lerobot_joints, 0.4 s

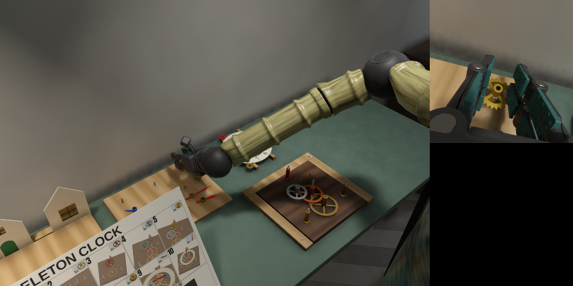R joints 80 26 66 89 12 56 104, 932 -37 72, 85 3 -53, 4 -100 0, 29. Torso joints 826. Base. Camera 79 381 918, 65 -41 -64, -56 -83 -3
{"j1.pos": 80.4, "j2.pos": 25.8, "j3.pos": 65.7, "j4.pos": 89.2, "j5.pos": 12.1, "j6.pos": 55.9, "j7.pos": 104.3, "grip.pos": 26, "t1.pos": 825.7, "forward.pos": 0.0, "left.pos": 0.0, "turn_left.pos": 0.0}

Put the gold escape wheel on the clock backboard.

{"j1.pos": 80.4, "j2.pos": 25.8, "j3.pos": 65.7, "j4.pos": 89.1, "j5.pos": 12.1, "j6.pos": 55.8, "j7.pos": 104.3, "grip.pos": 6, "t1.pos": 825.7, "forward.pos": -0.1, "left.pos": 0.0, "turn_left.pos": 0.0}
